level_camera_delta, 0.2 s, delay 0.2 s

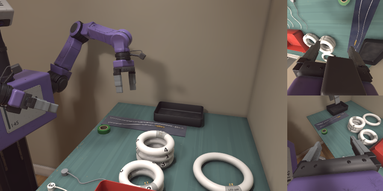R -329 322 669, 67 53 52, 69 -18 -70, 94. L -75 340 880, 9 95 -29, 49 21 85, 94. Base. Camera 573, 0 39 92, 100 0 0

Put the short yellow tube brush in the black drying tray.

R500469500 L500501500 B500500500
